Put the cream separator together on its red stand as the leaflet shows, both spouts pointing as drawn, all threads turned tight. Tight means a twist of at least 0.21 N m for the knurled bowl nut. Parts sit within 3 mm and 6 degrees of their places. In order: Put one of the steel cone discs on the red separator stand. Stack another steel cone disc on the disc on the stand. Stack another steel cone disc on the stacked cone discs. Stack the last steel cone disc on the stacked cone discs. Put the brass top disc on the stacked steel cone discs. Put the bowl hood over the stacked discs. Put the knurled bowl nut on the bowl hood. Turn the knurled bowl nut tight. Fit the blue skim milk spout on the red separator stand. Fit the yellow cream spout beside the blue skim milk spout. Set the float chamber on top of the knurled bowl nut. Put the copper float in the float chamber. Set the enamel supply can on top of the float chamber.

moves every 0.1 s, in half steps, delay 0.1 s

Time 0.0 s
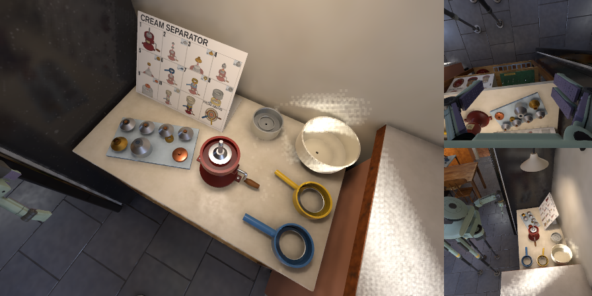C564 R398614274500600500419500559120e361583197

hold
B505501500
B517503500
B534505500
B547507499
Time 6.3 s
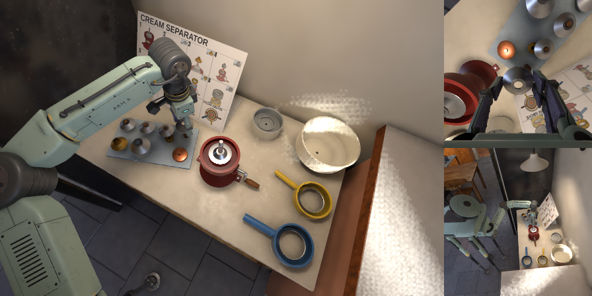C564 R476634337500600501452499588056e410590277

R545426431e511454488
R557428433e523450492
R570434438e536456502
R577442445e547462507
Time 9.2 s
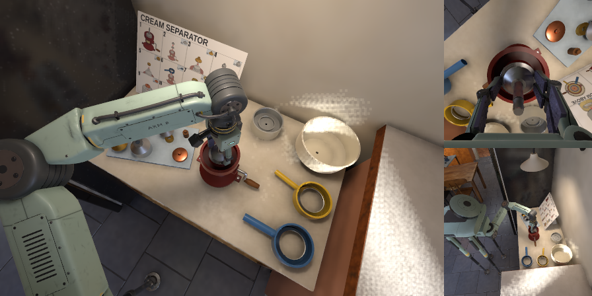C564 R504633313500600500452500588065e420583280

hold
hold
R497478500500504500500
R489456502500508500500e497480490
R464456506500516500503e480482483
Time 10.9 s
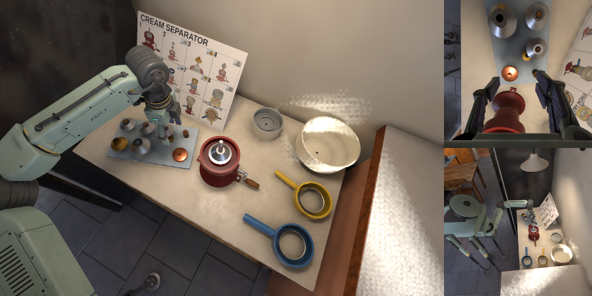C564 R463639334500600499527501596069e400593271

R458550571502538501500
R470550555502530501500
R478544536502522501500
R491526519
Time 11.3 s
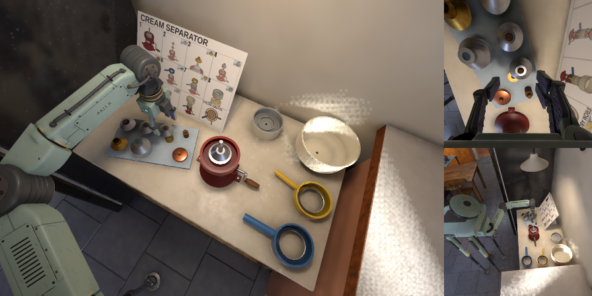C564 R455648346500600499548501588069e402600274

hold
hold
hold
hold
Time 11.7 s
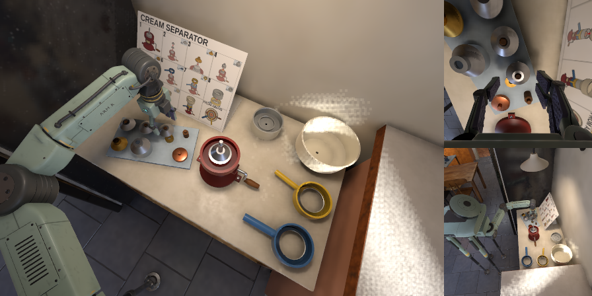C564 R454651348500600500552500586069e403602275

R500522500e495504496
R500542500501500498500
R498554499
R501546498
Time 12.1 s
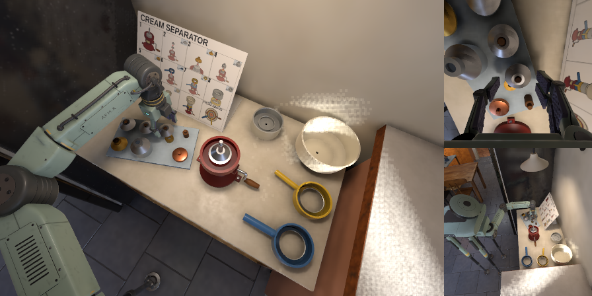C564 R454656348500600500551500586069e402603275

R500528500
R500510500
hold
hold
R502500501500500500482
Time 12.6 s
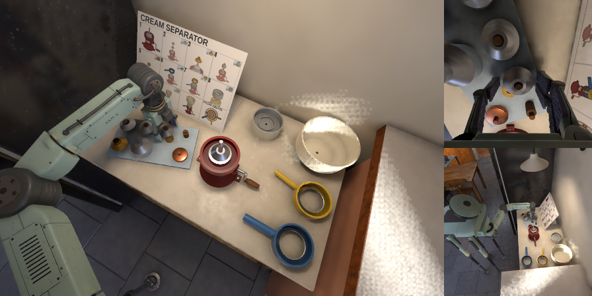C564 R454661348500600500551500586069e401607275

hold
hold
hold
hold
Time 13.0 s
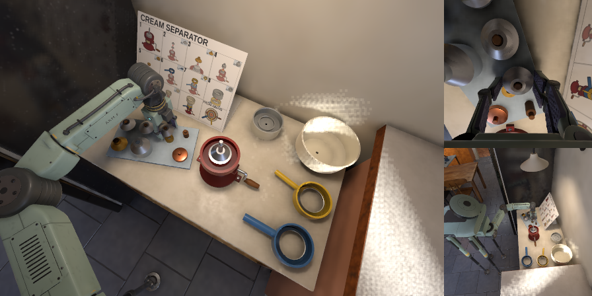C564 R454661348500600500551500586057e401607275

hold
hold
hold
R502476497
R508450493e502468497
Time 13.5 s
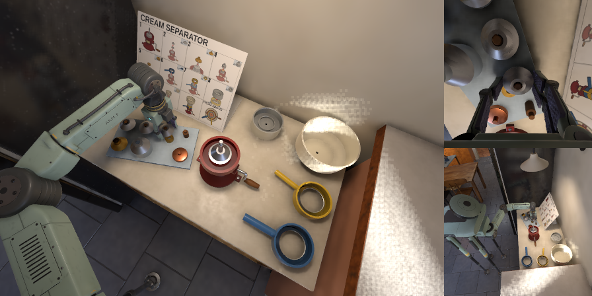C564 R454661348500600500551500586056e401607275

R526426482
R544422467
R560420459
R563422454e519458504
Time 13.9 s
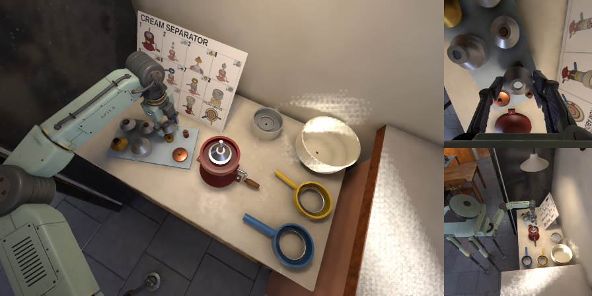C564 R459649345500600501551499586056e402600274

R564426453e524454505
R567426452e526454504
R571426450e531458508
R571428450e534458508
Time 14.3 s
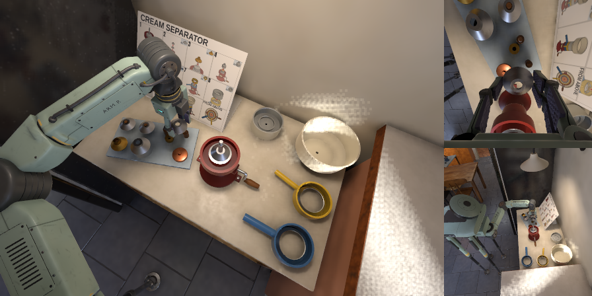C564 R472633335500600501551499586056e407591275

R571432450e537460507
R571434450e540460507
R573438447e544460507
R575446446e546464509
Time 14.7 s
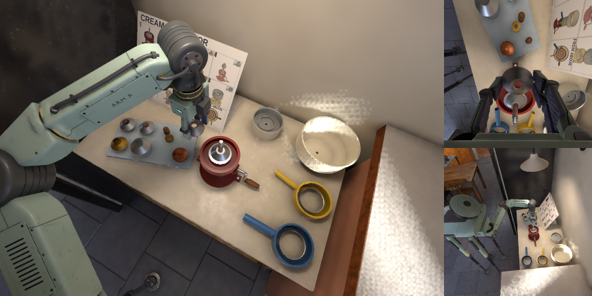C564 R487619325500600501551499586056e414583277

R569470449e540476510
R560494459e533486509
R540518472
R521532485
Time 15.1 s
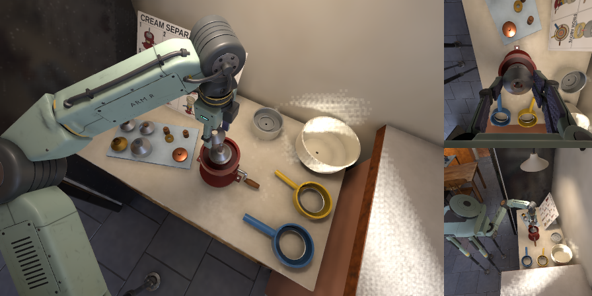C564 R501612315500600501551500586056e422577278

R506526495
hold
hold
hold
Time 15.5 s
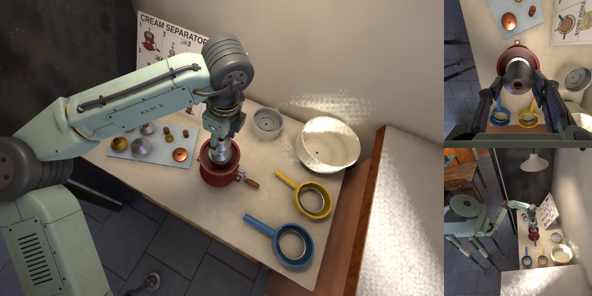C564 R503616313500600500551500586056e423579279

R502514501
R503528502
R502548501e494518505
R500558500e491522506
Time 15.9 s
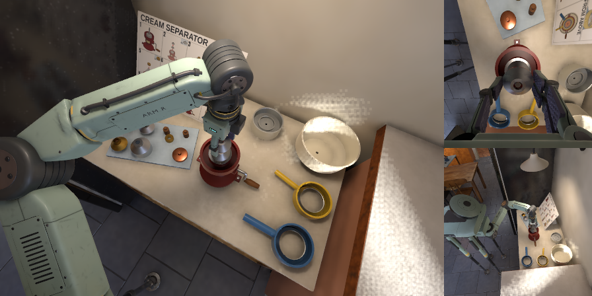C564 R504620313500600500551500586056e422580280

R500560500e488528506
R500554500e491526506
R500532500e495514504
Re499504502
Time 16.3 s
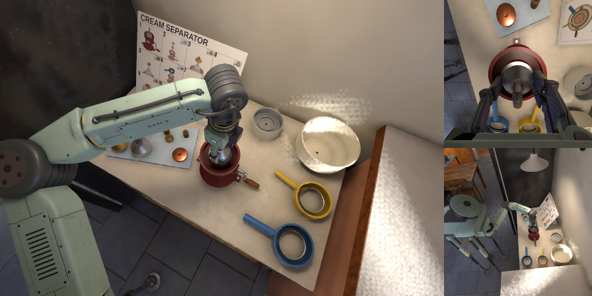C564 R504632313500600500551500586056e421585281

R500500500
R500502500
hold
hold
R500500500500502500510
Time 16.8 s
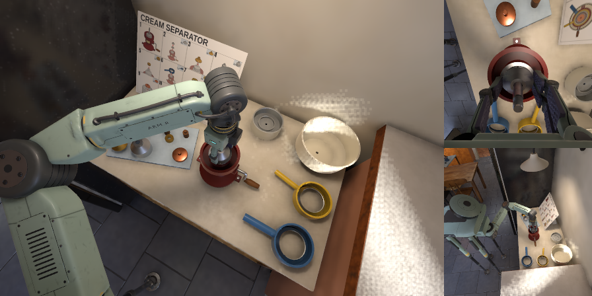C564 R504632313500600500551500586056e420586281

hold
hold
R500500500
hold
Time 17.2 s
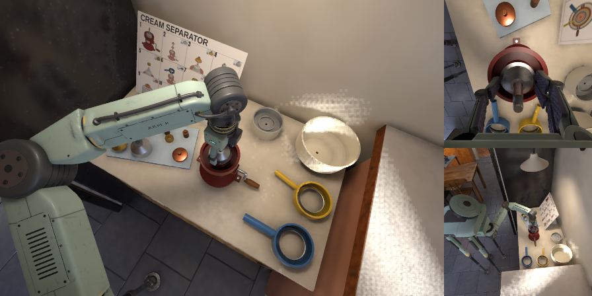C564 R504632313500600500552500585066e420586281

hold
R496480502
R491464506
R466468520500500500503e487488488
R441486534e469496482
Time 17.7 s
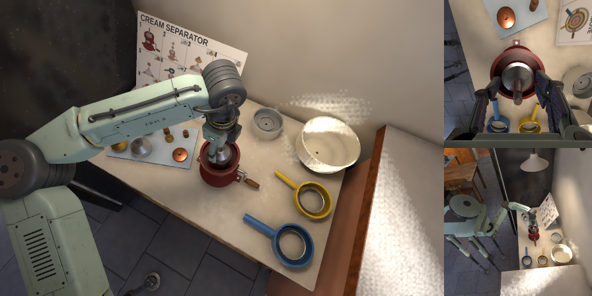C564 R502627314500600501552499585066e420585281

R417504546499502502500e453514480
R409514550e450522481
R404524554500504500500e451526479
R405526555500504500500e455526480
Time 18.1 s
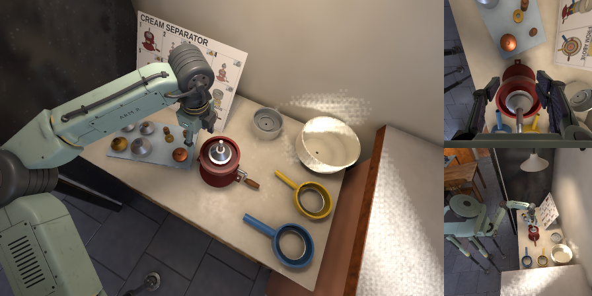C564 R485629323500600500553500585069e412587277

R405530552500504500500e460524480
R407530553e464522481
R404532554502504501500e467522481
R408532552e473524486
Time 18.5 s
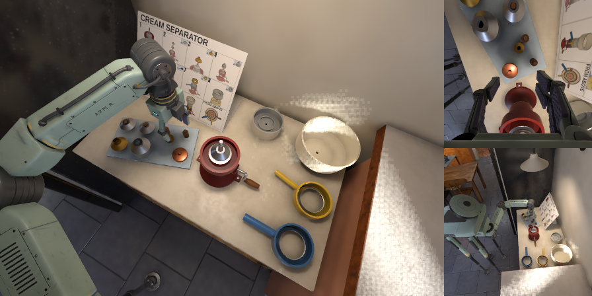C564 R466635334501600499555500583069e403592273

R407536553502504501500e477524488
R408538552e481524491
R412542549502504501500e486524495
R417546546e488528496
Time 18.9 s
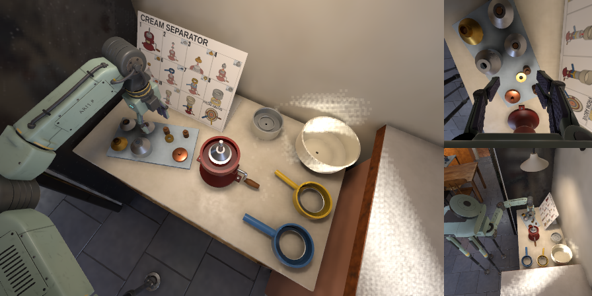C564 R447642345501600500558500582069e399597270

R440544535e493526500
R465538521502502501500e498518503
R485524511
hold
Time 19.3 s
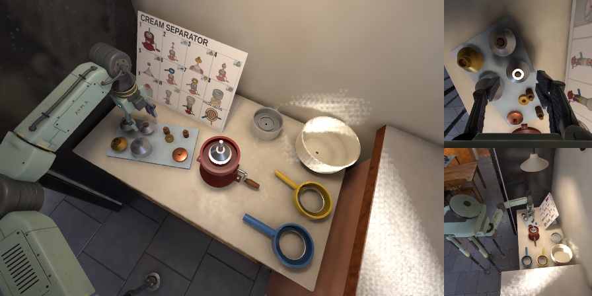C564 R435651351500600500559500581069e397602270

R500500500
hold
R500504500
R500522500
R501542498
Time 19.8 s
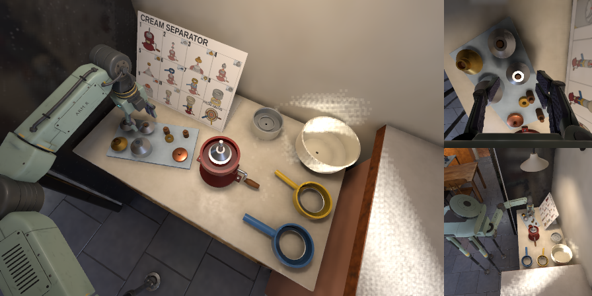C564 R435651351500600500559500581069e397603270

R500552500
R500546500
R500528500
hold
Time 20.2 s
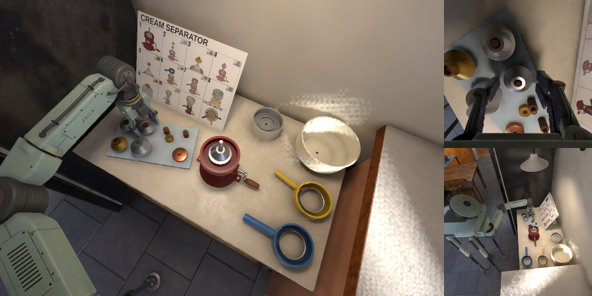C564 R435660351500600500559500581069e396608270

hold
hold
hold
R500500500498498499482
hold
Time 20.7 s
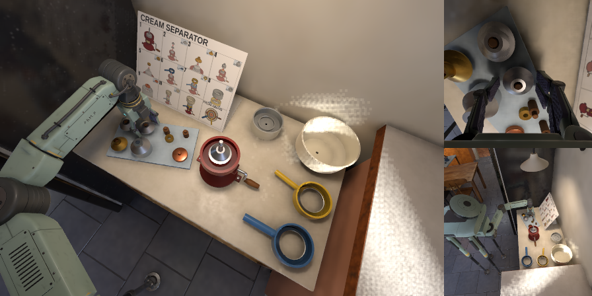C564 R435661351500600500559500581069e396608270

R500500500500500500500
hold
R500500500
hold
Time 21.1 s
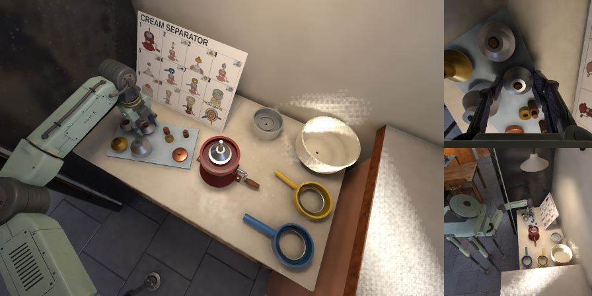C564 R435661351500600500559500581056e396609270

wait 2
R504476498e501480498
R512452494e504468501
R533430482e506462499
R555428469e509462501
